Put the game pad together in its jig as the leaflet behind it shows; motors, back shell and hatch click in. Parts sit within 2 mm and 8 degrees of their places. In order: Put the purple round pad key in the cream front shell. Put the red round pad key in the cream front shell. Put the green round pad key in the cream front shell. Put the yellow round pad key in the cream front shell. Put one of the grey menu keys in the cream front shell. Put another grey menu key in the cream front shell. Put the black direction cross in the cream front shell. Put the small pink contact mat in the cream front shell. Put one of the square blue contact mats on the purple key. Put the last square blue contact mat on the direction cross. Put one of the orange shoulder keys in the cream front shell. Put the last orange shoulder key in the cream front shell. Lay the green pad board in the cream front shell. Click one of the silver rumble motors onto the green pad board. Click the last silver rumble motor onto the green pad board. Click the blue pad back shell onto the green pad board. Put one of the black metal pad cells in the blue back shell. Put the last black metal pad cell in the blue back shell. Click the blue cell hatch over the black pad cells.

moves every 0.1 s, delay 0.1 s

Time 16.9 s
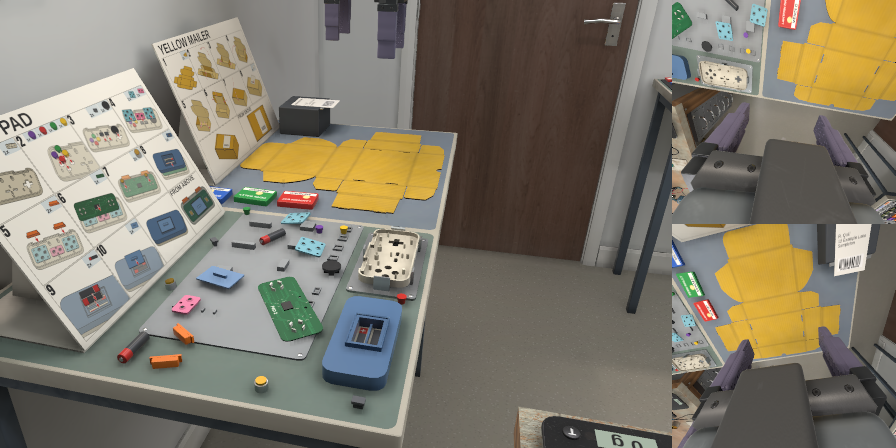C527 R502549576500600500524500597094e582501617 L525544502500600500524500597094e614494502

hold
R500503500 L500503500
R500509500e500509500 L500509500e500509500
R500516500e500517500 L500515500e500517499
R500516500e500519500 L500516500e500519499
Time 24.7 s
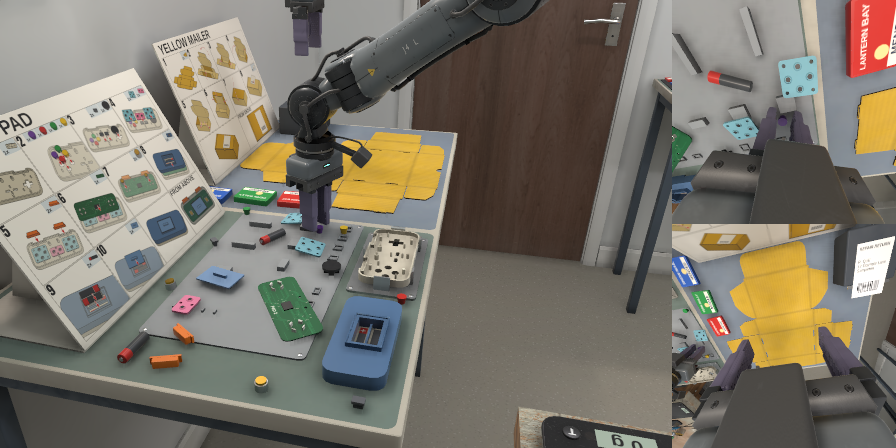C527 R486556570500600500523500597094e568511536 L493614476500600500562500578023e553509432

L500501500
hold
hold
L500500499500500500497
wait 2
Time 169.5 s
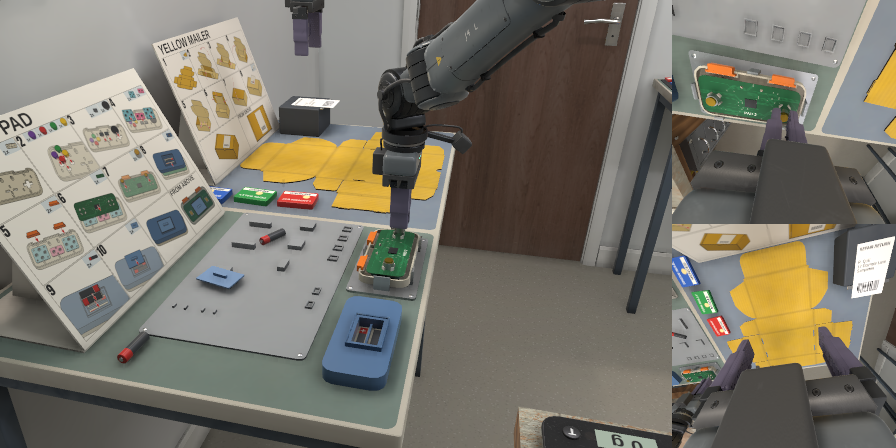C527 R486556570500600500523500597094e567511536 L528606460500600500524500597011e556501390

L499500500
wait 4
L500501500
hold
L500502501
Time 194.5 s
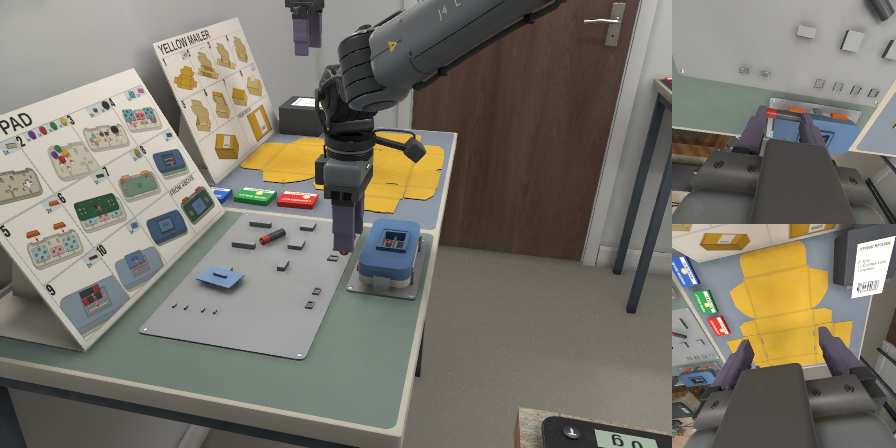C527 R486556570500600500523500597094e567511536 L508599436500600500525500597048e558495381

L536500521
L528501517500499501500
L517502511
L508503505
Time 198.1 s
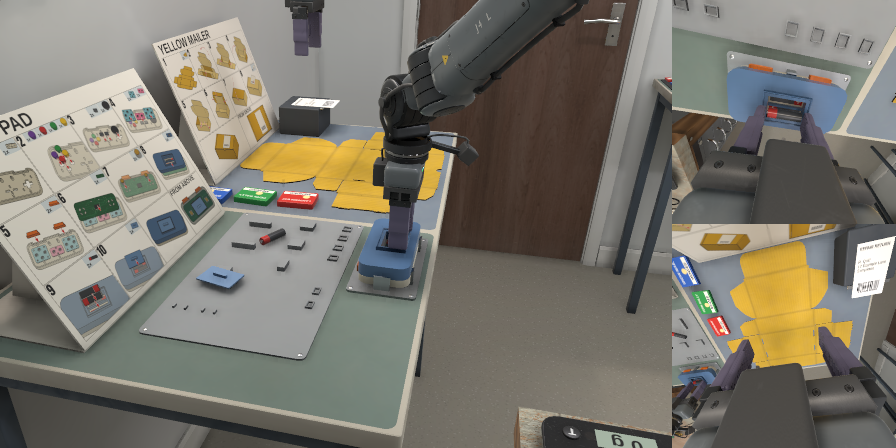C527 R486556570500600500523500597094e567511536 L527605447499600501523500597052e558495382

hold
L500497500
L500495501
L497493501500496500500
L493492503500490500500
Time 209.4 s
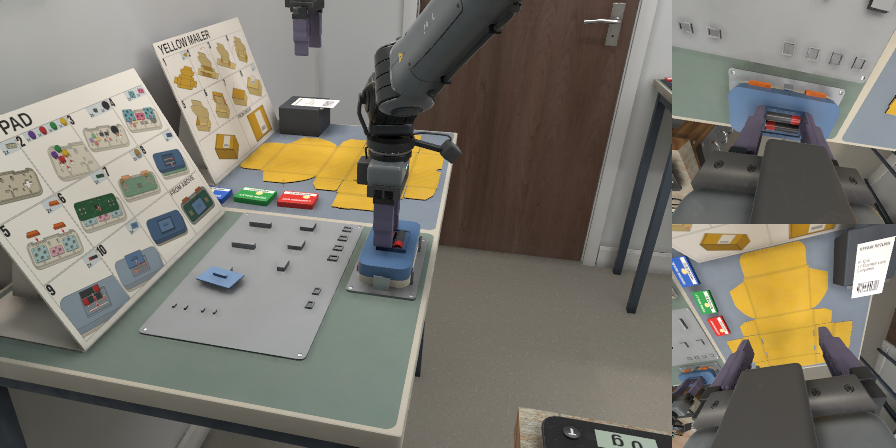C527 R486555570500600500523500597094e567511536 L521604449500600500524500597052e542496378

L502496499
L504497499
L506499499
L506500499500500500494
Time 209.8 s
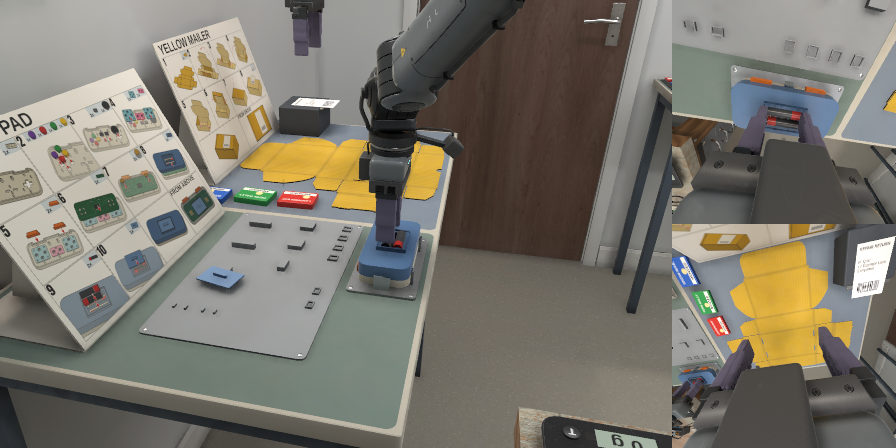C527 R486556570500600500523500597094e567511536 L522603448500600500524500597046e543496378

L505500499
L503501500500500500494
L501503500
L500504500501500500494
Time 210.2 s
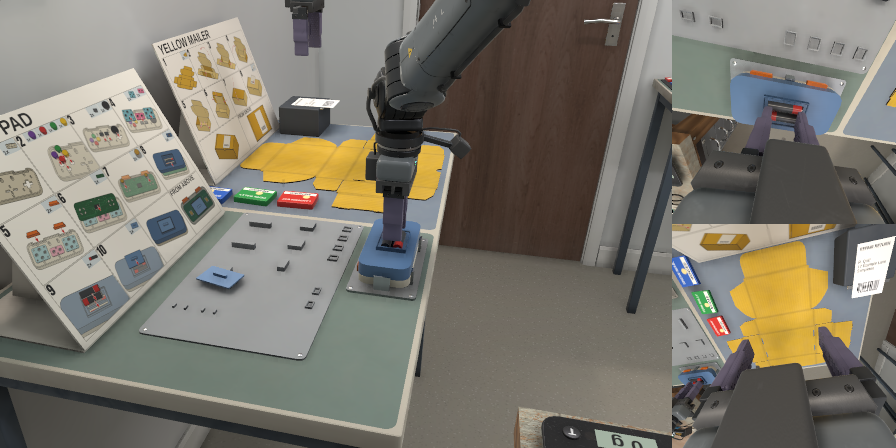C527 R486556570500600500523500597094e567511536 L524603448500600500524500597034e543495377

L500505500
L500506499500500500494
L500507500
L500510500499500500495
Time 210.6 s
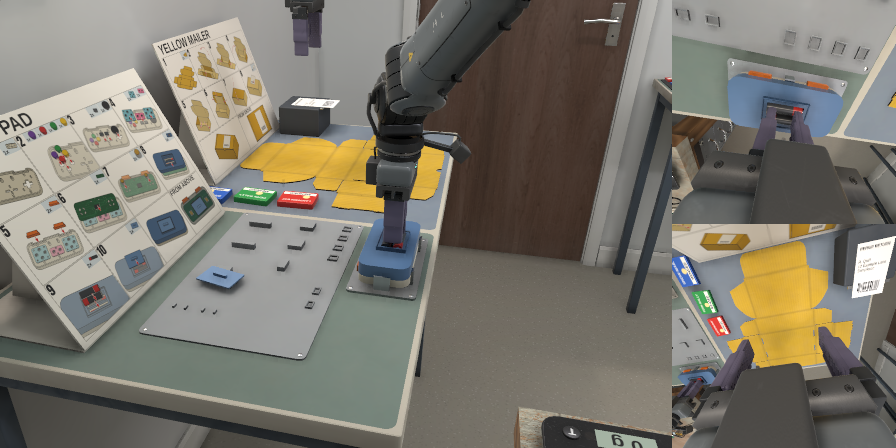C527 R486556570500600500523500597094e567511536 L524605448500600501524500597023e543496378

L500512500
L500511500500500500500
L500510499
L500510499
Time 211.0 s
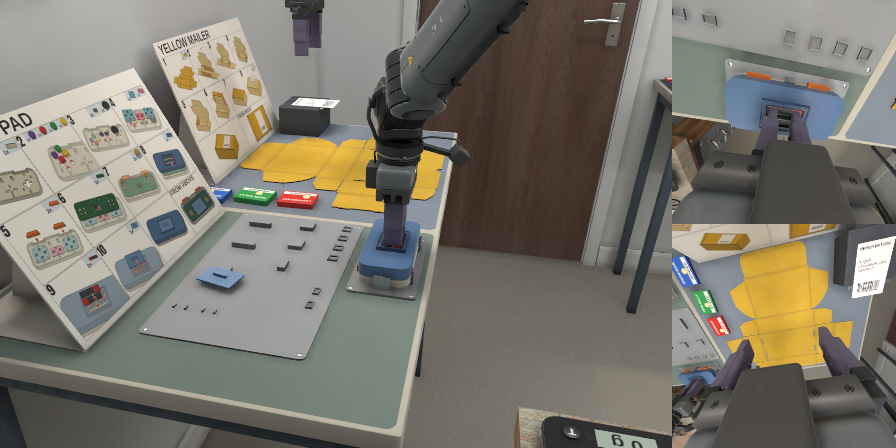C527 R486556570500600500523500597094e568510536 L524606448500600500524500597019e543496379

hold
hold
L500507499
L500504499
L500500499e496499499
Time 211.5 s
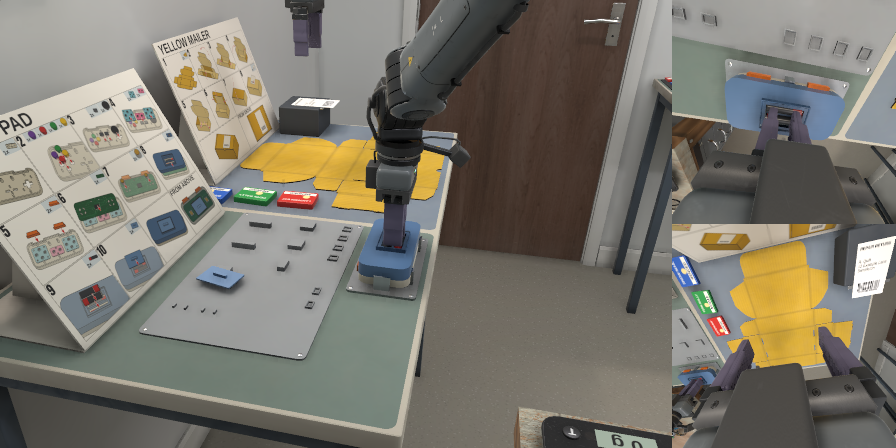C527 R486556570500600500523500597094e568511536 L524606448500600500524500597019e543496379

L500497499
L499494500
L499493500
L493493499500501500500
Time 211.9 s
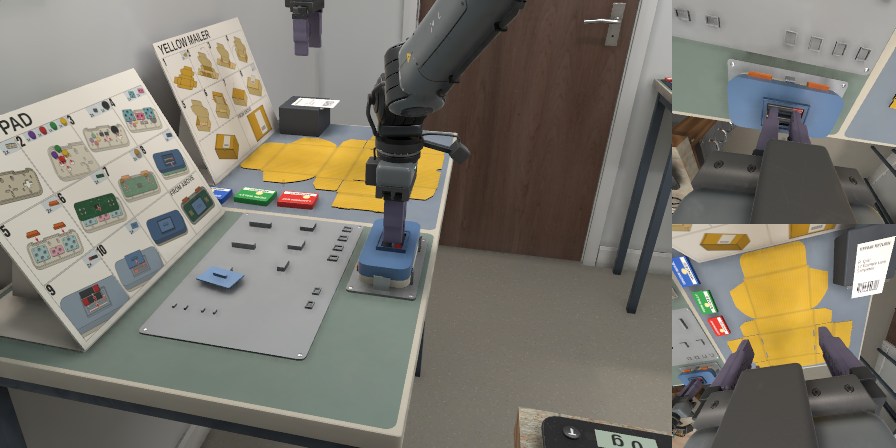C527 R486555570500600500523500597094e567511536 L524605448500600500524500597018e542496378

L486494496
L472496494500502500500
L461498491500504500497
L452499490500505500500
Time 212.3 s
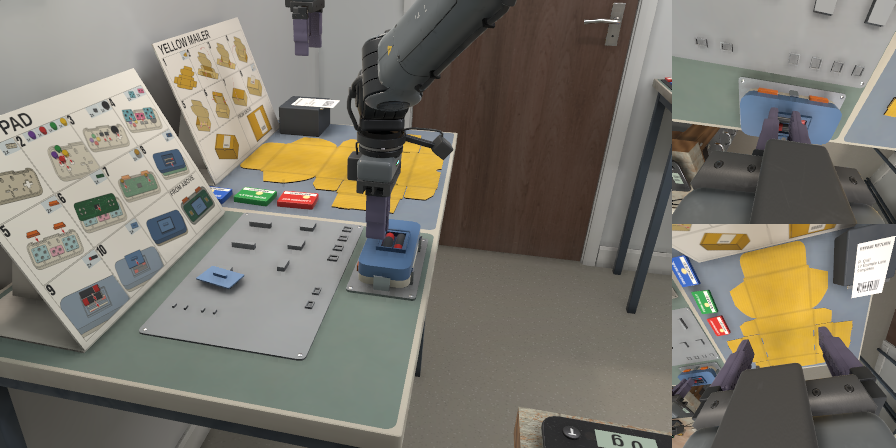C527 R486556570500600500523500597094e567510536 L515602446500600500526500596018e541495377

L448500489500505500500
L447500488500505500500e478507509
L447500488500505500500e474506510
L447500488500505500500e472505512
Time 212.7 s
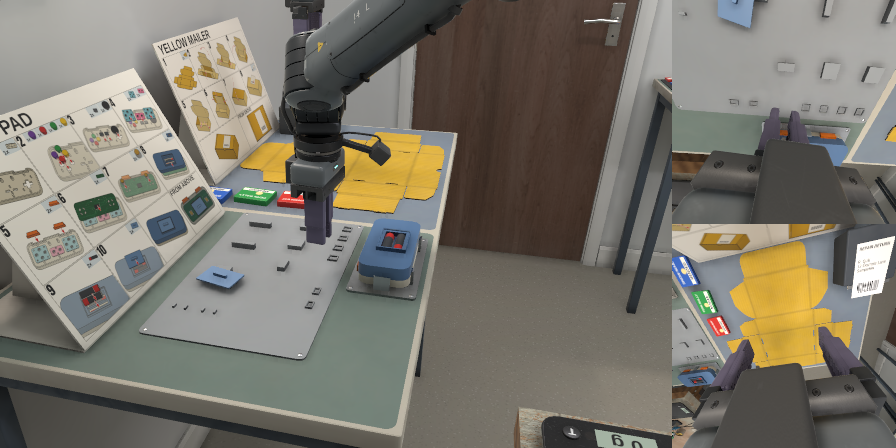C527 R486556570500600500523500597094e568511536 L489602440500600500535500594015e531498381

L448500489500505499500e471504513
L448501489500504500500e469503514
L451503489500504500500
L461506491500504500500
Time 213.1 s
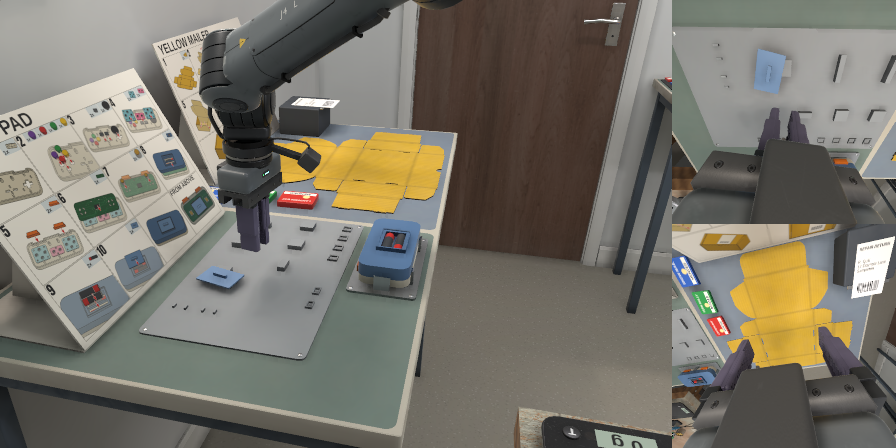C527 R486555570500600500523500597094e568511536 L469603436500600500541500591015e521499385

L471509494500503500500
L484509497
L493507498
L499505499
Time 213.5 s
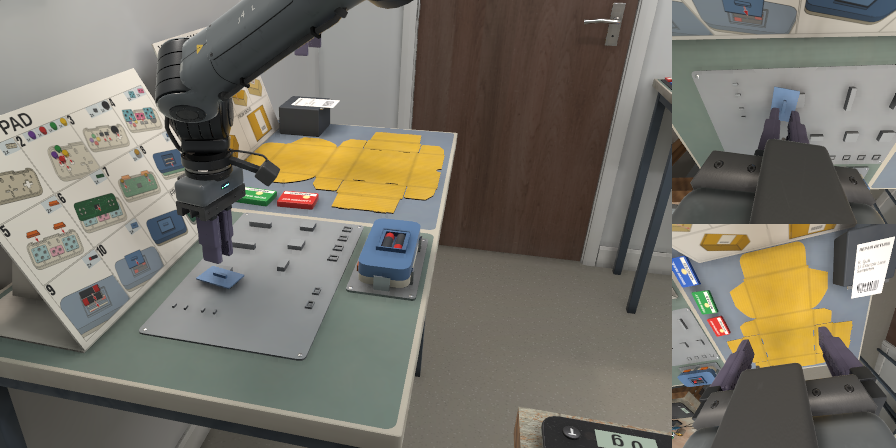C527 R486555570500600500523500597094e568511536 L458606433500600500544499590015e512500391

L501503500
hold
hold
hold
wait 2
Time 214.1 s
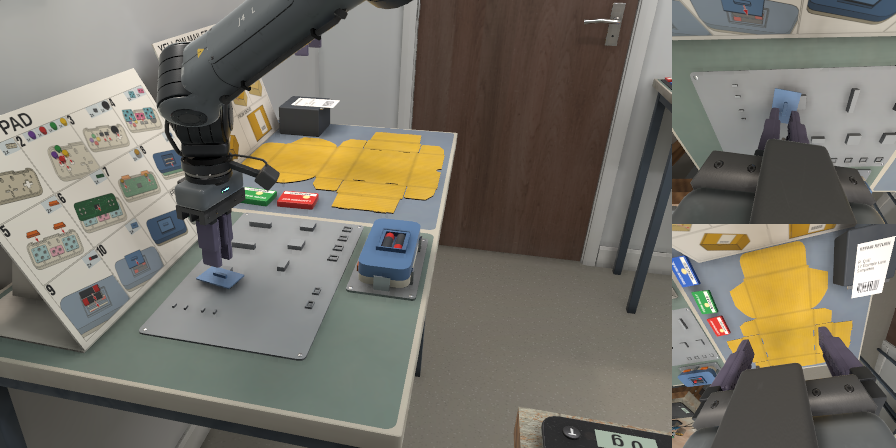C527 R486556570500600500523500597094e567511536 L458607433500600500544500590015e511500391

L500504500
L500508500
L500510501
L500510500
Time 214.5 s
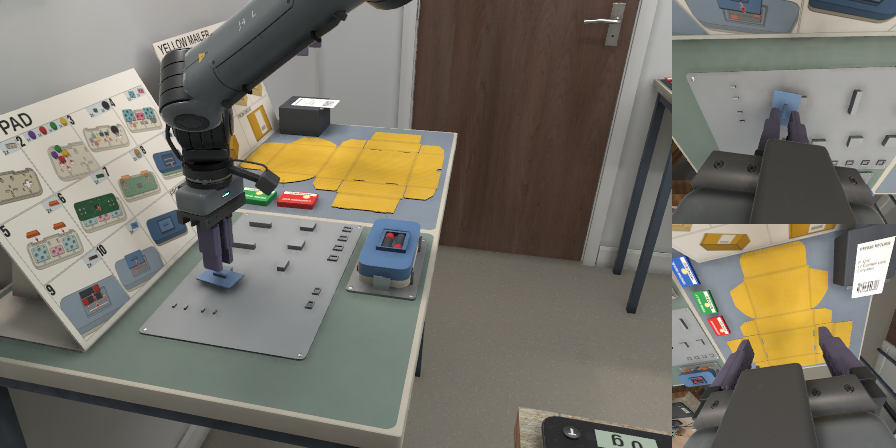C527 R486556570500600500523500597094e567511536 L458610433500600500544499590015e511500393

L500509500
L500507500
L500505500
L500503500
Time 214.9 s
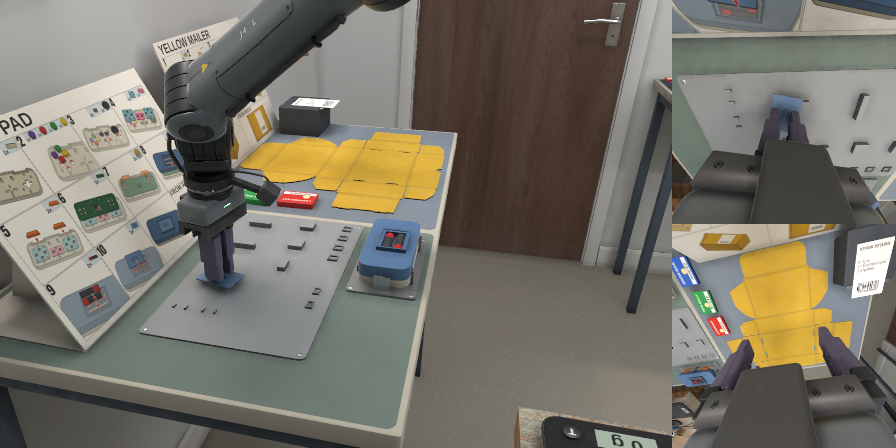C527 R486556570500600500523500597094e567511536 L458613433500600500544500590015e510501394

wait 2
L500500500500500500495
hold
L500500500500500500495
hold
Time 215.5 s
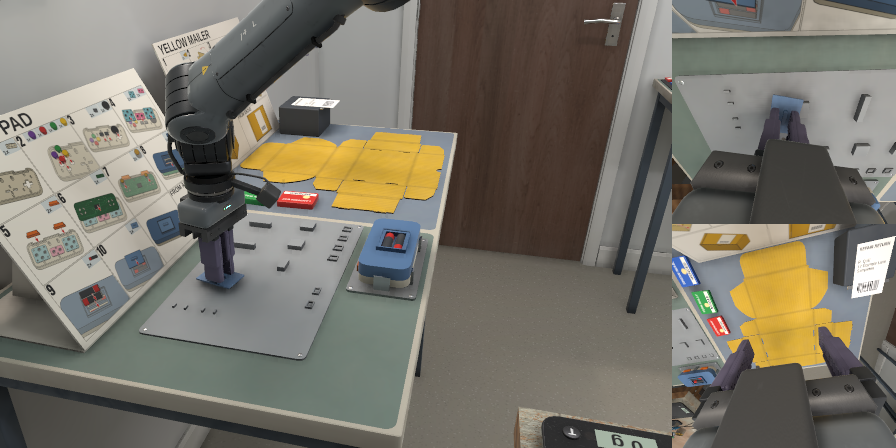C527 R486556570500600500523500597094e567511536 L458614433500600500544500590010e510501395

L500500500500500500497
hold
hold
L500500500500500500497
hold
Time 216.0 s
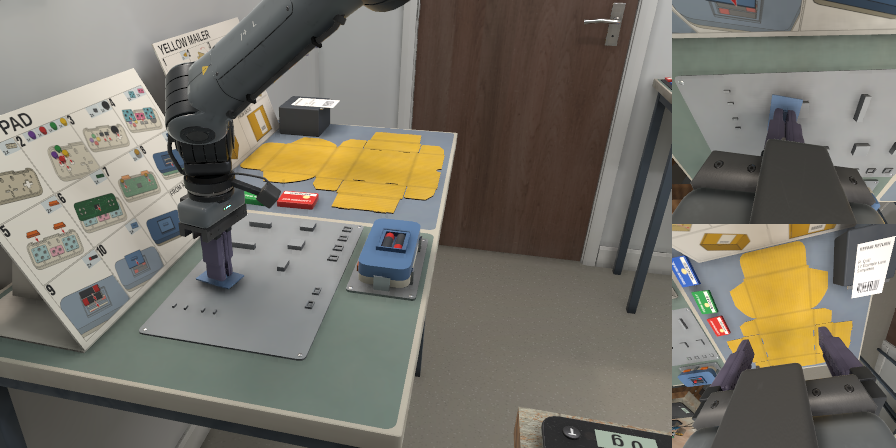C527 R486556570500600500523500597094e567511536 L458614433500600500544500590006e510501395

hold
L500500500500500500504
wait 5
L500496500
L500492500
L502487500499502500500
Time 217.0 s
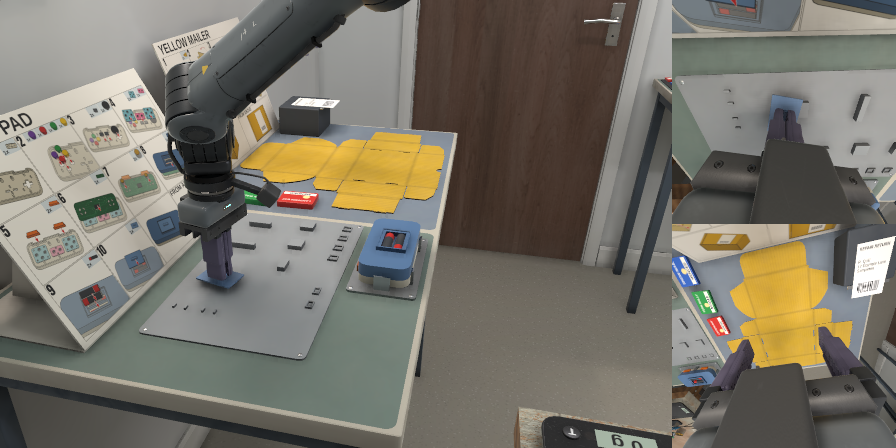C527 R486556570500600500523500597094e567511536 L458612433500600500544500590005e511501394

L507483502500504500500
L516481504500509500500
L527481505500515500500
L536485507500521500500
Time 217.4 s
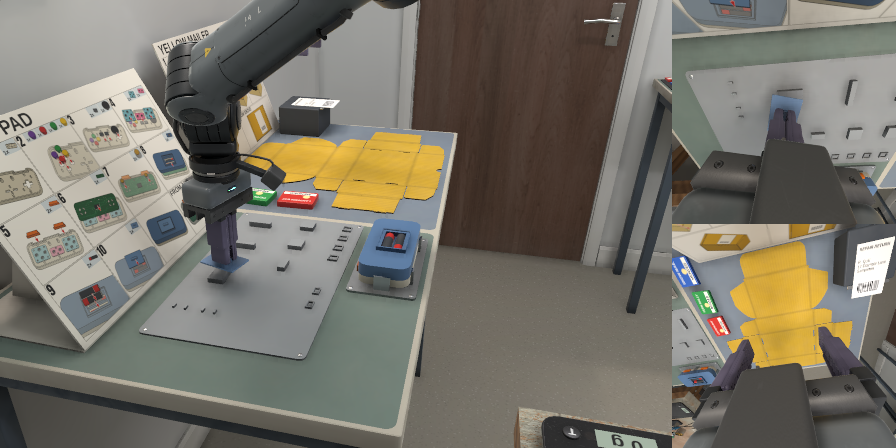C527 R486556570500600500523500597094e567511536 L463605435500600500553500585005e515498387

L542489509500525500500
L545494511500526499500
L546499511500527499500
L546500510500527500500
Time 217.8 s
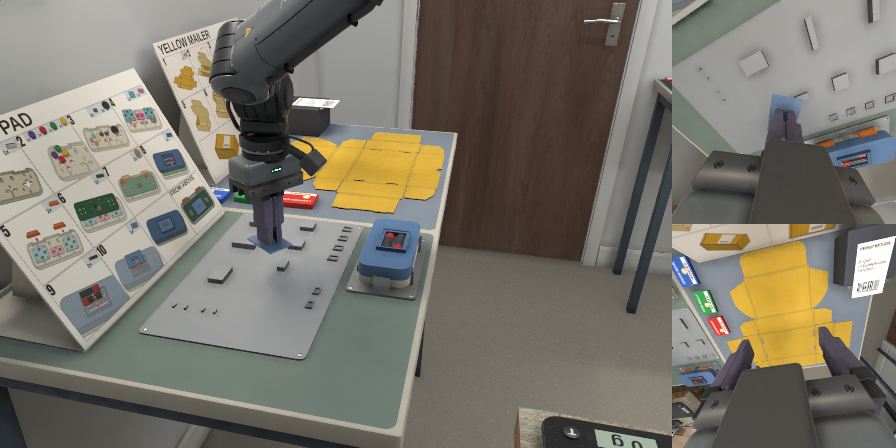C527 R486556570500600500523500597094e567511536 L479601438500600500578500563005e519496380

L546500509500526500500
L545500510501526499500
L545500511501527499500
L545500510500527500500
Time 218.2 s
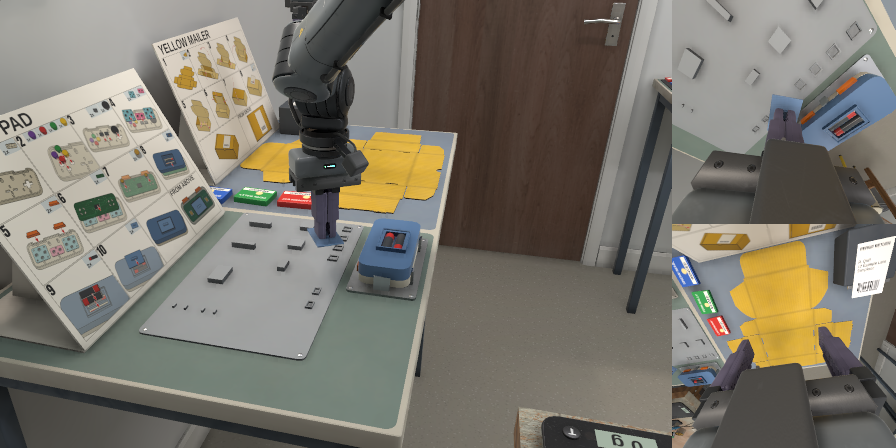C527 R486556570500600500523500597094e567511536 L502601443501600500598499521005e521493375

L544501510500525500500
L538501509500522500500e495500501
L529501507500518500500
L518502503500511500500
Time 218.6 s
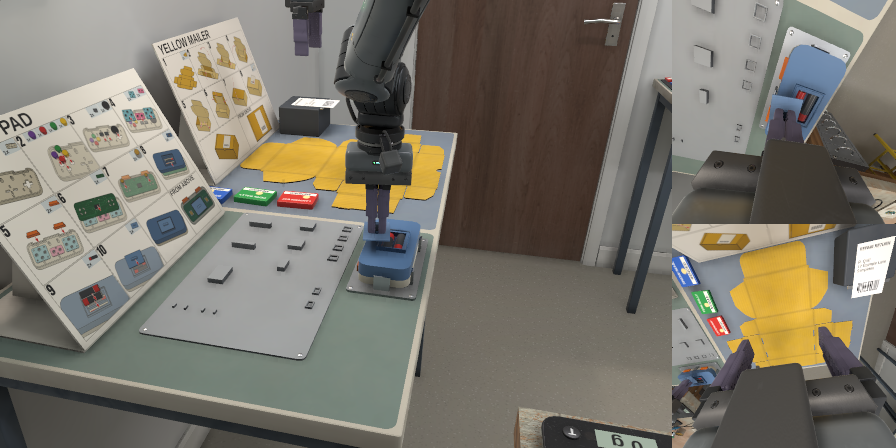C527 R486556570500600500523500597094e567511536 L521601447500600500599500484005e520493376

L509503502500505500500
L503503501
L501502501
L501502500
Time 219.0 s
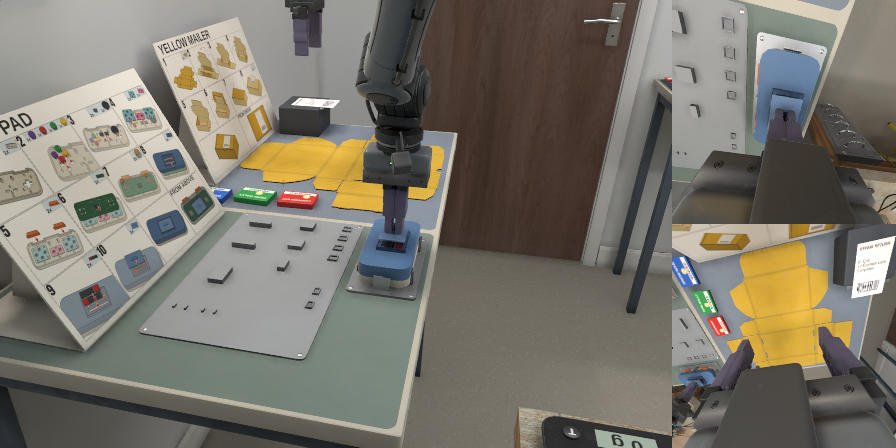C527 R486556570500600500523500597094e567511536 L524602448500600500597500477005e520493376

L500502500
hold
hold
L500500499
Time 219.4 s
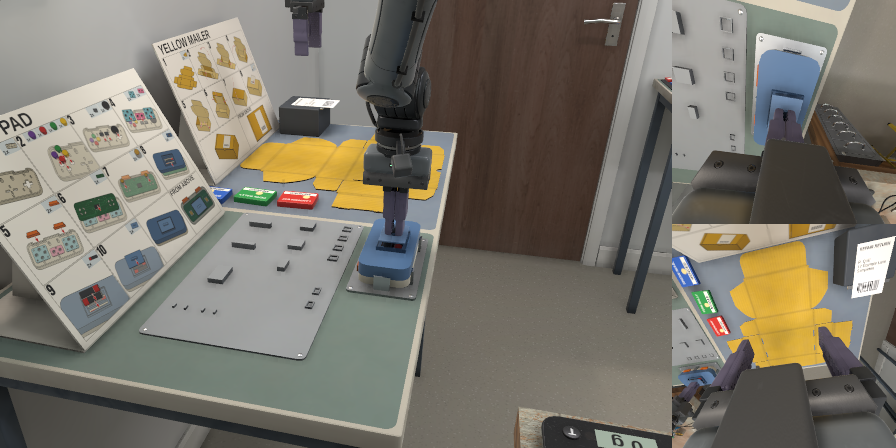C527 R486556570500600500523500597094e567511536 L524603448500600500597500477005e520494377

hold
hold
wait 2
L500501500500501500500
L500502499500502500500
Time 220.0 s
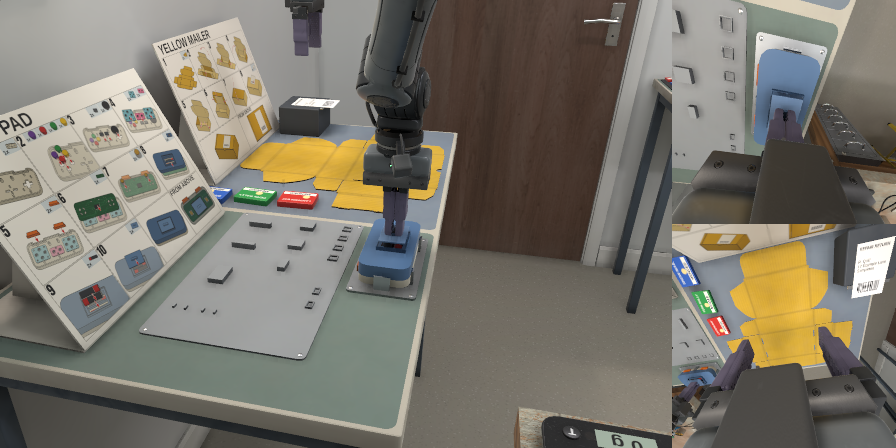C527 R486556570500600500523500597094e567511536 L524603448500600500597499476005e520493377

L500502499500502500500
L500503499500502500500
L499503500
L499503501
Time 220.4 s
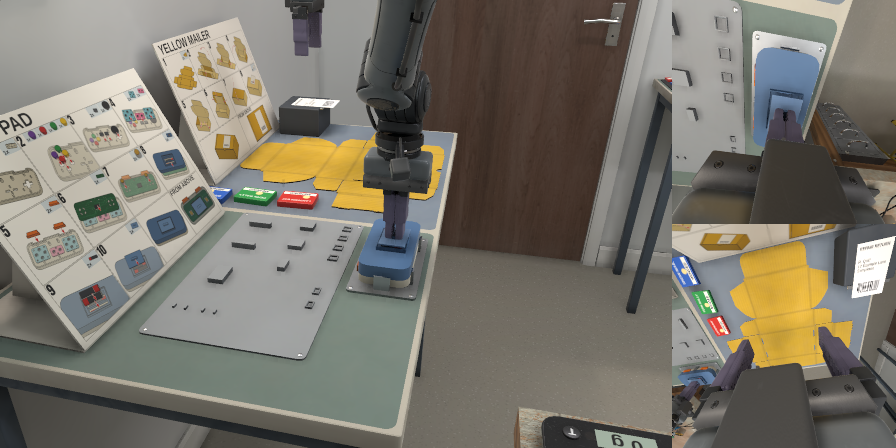C527 R486556570500600500523500597094e567511536 L524604447501600500596499474005e519494377

L500503500
L500503499
hold
L500503499
hold
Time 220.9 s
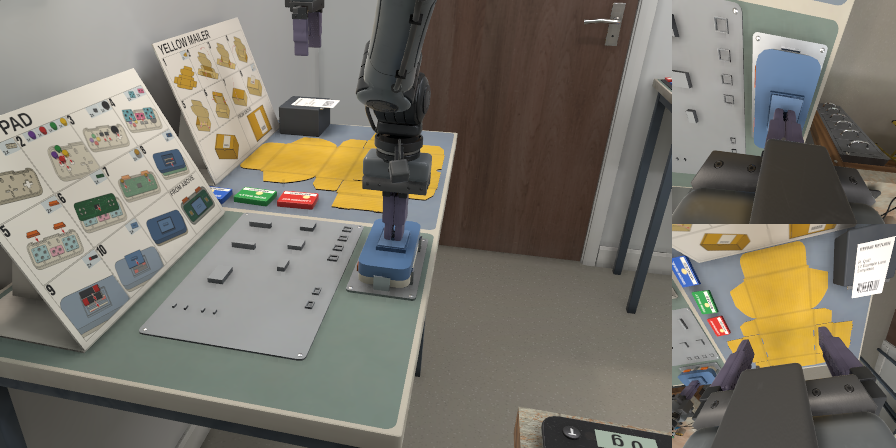C527 R486556570500600500523500597094e567511536 L524604448500600500596499474005e519494378

hold
L502502499
hold
L502502500
L502502501
L500502501
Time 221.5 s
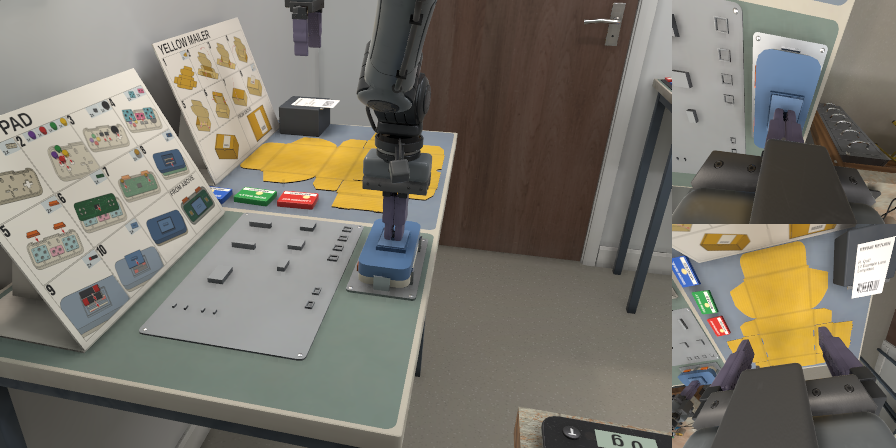C527 R486556570500600500523500597094e567511536 L524604448500600500597500474005e519494377

L499502501
L498502500
L498502498
L499502497
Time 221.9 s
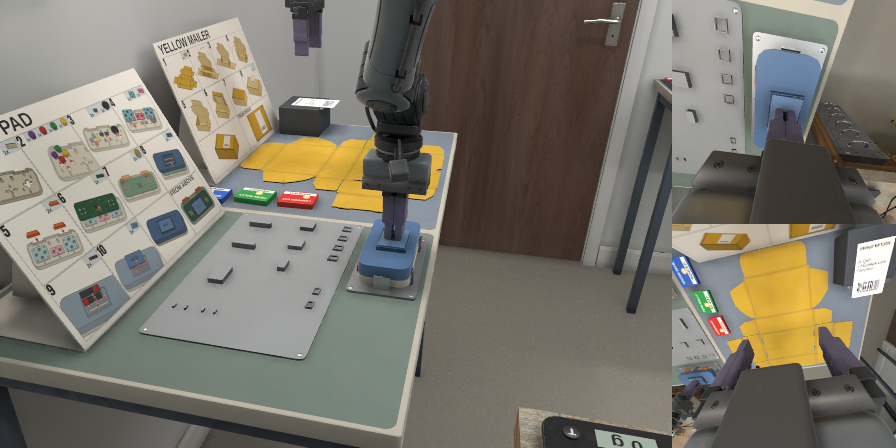C527 R486556570500600500523500597094e567511536 L524605448501600499596499474005e519494378

L500502497
L501502498
L502502499
hold
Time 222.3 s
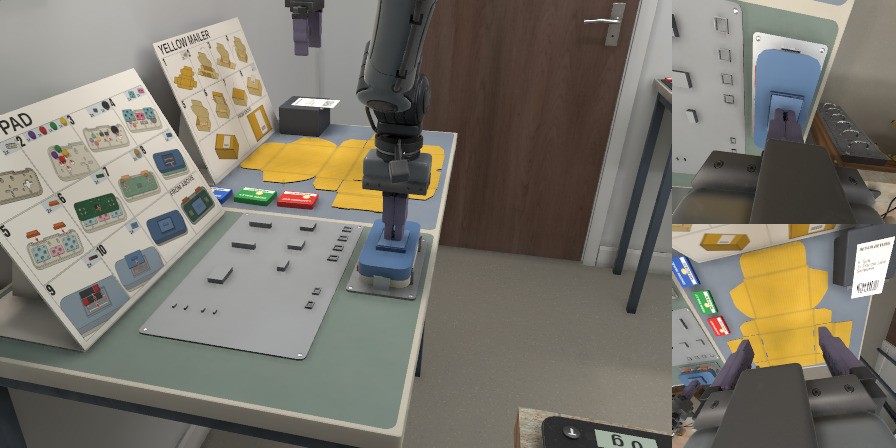C527 R486555570500600500523500597094e567511536 L524605448500600500597500474005e519494377

L501502500
L500502500
L499502500
L499502499
hold
L500502498
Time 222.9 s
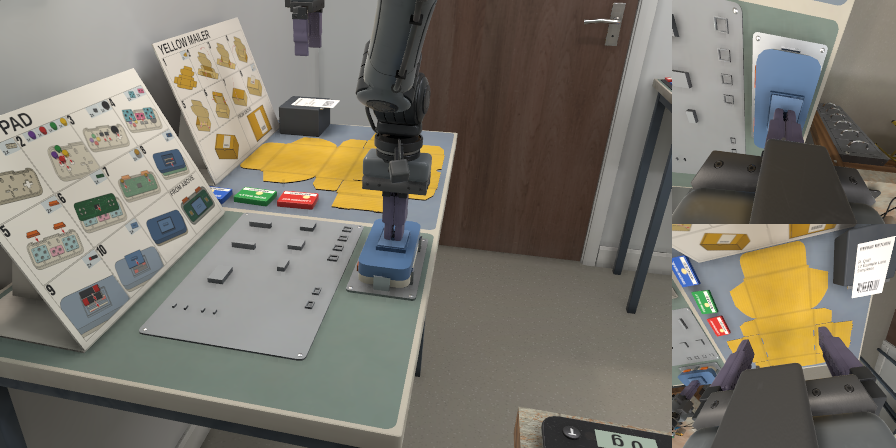C527 R486556570500600500523500597094e567511536 L524605448500600500597499474005e520494378

hold
hold
L500502499
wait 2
L500505499
L500507499
L500510499
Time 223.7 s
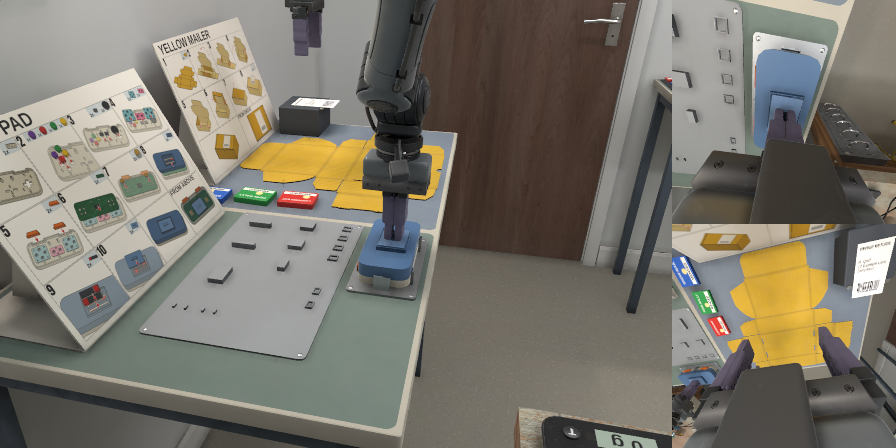C527 R486556570500600500523500597094e567511536 L524605448500600500597500474005e520494378

L500513499
L500514499500500500504
L500514499
hold
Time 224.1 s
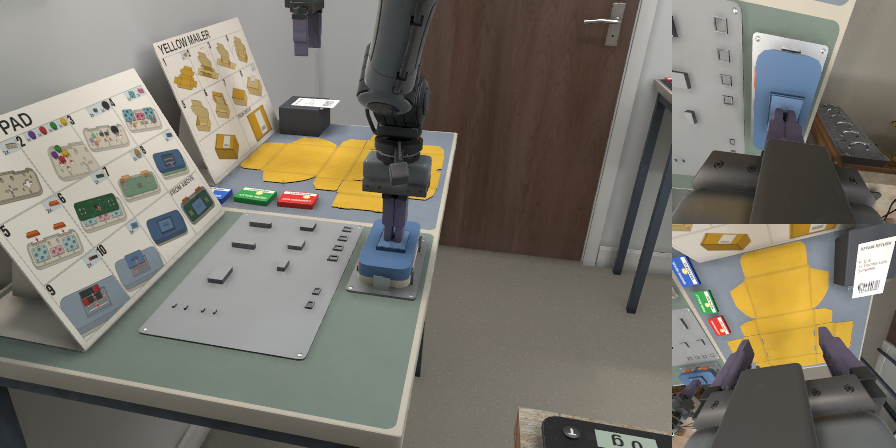C527 R486556570500600500523500597094e568510536 L524605448500600500597500474006e520494378

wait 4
L500511499
L500507499
L500504499
L500502499
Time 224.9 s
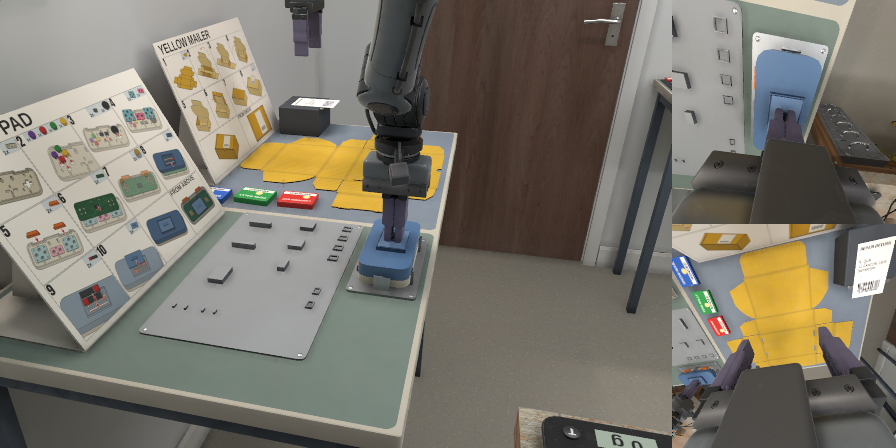C527 R486556570500600500523500597094e567511536 L524605448500600500597500474006e520494378

L500500499
L500500499500500500510
L500500499500500500507
hold
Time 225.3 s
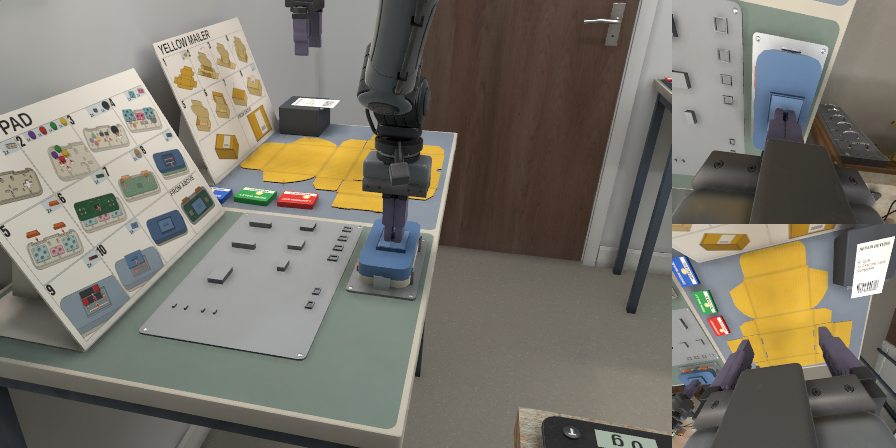C527 R486555570500600500523500597094e567511536 L524605448500600500597500474005e520494378

hold
L500500499
hold
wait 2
L500498500
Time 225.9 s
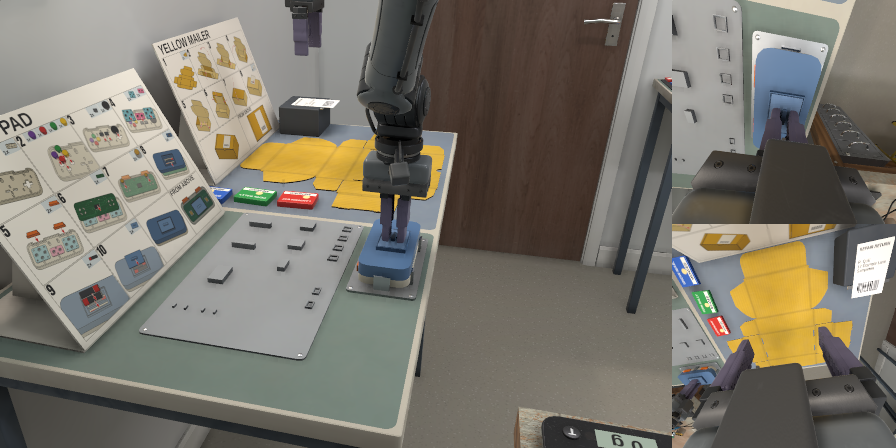C527 R486555570500600500523500597094e567511536 L524605448500600500597500474012e520494377

L500495500500500500540
L500491500500500500540
L500486500500500500540
L500478500500500500540
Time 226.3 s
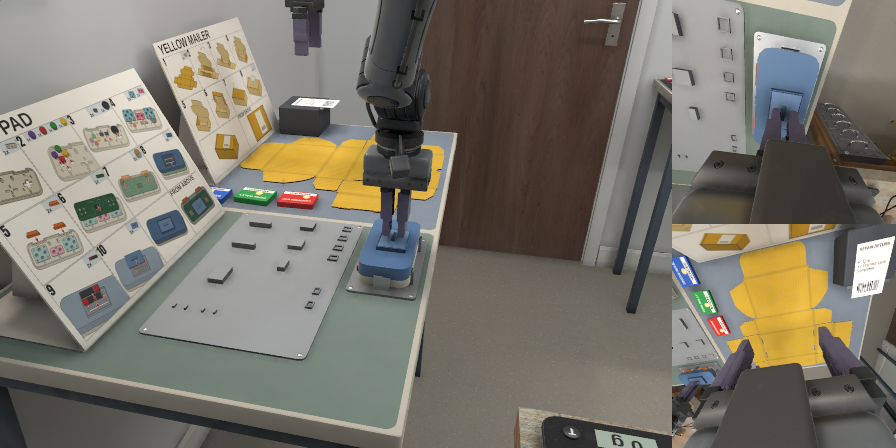C527 R486555570500600500523500597094e567511536 L524602448500600500597500474019e520493376

L501472500500500500540
L500469500500500500540
L500468500500500500540
L500469500499500500529
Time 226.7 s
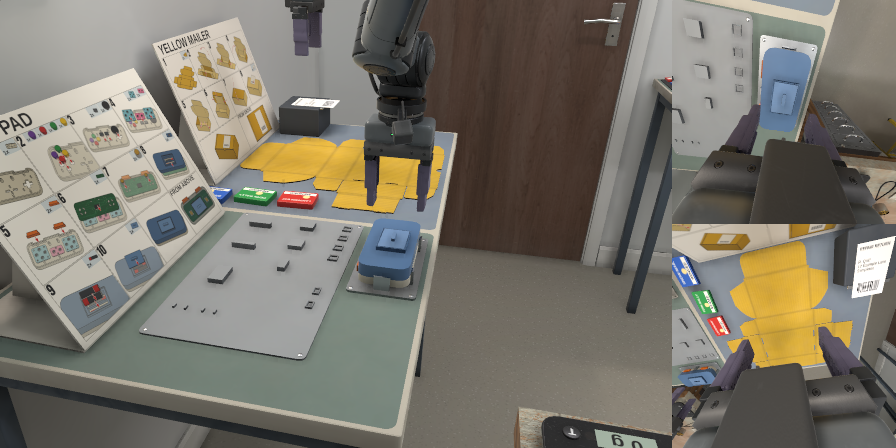C527 R486555570500600500523500597094e567511536 L524587448500600500597500474080e521488370

L500473500
L500481501e502498497
L500489500
L499495500
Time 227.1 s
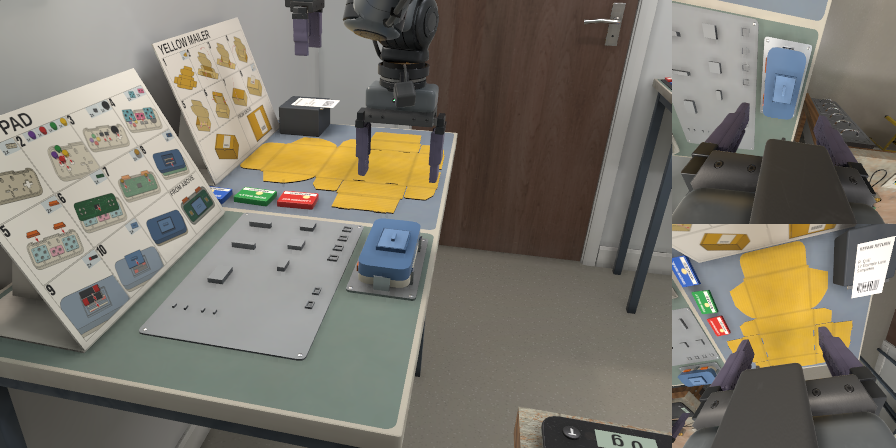C527 R486555570500600500523500597094e567511536 L524578448500600500597500474094e522487369

hold
hold
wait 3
L501501501
hold
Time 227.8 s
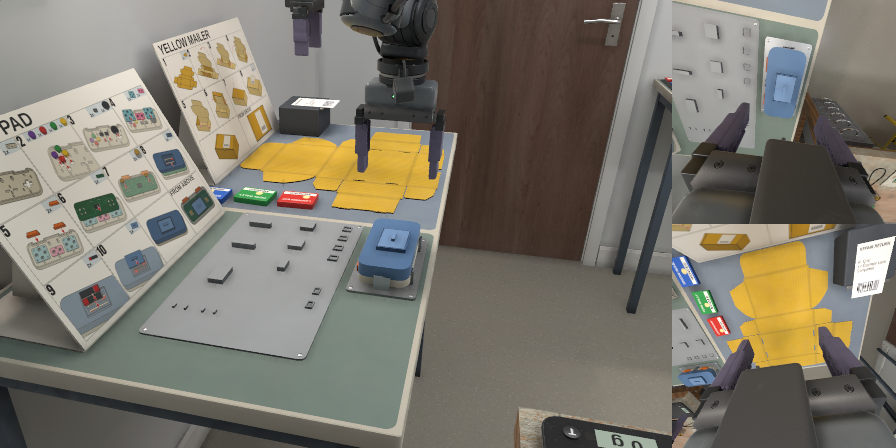C527 R486556570500600500523500597094e567511536 L524578448500600499597500474094e523487369

hold
hold
hold
hold
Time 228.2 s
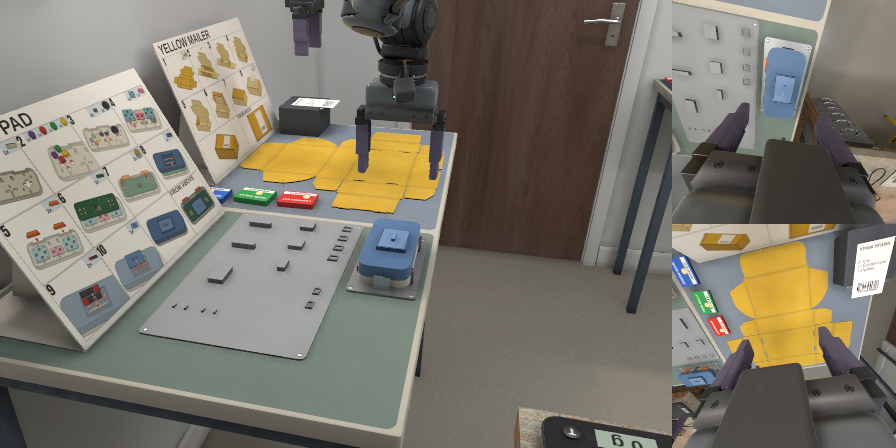C527 R486556570500600500523500597094e567511536 L524578448500600499597500474094e523488369

hold
hold
hold
hold
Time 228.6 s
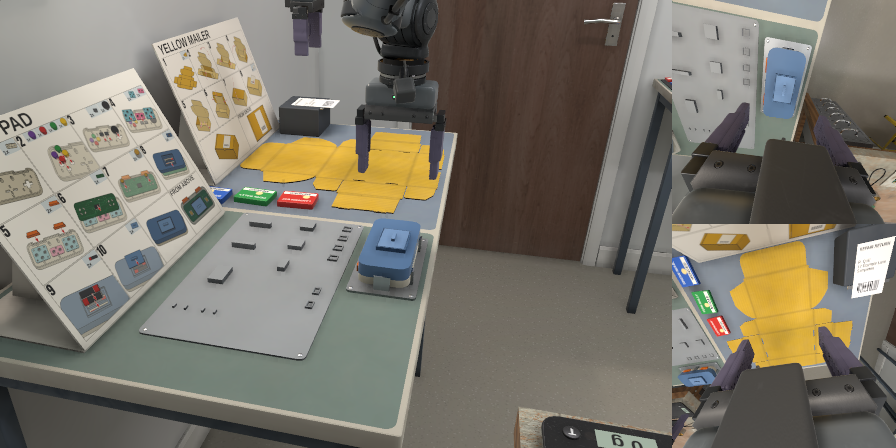C527 R486556570500600500523500597094e567511536 L524578448500600499597500474094e523488369

done
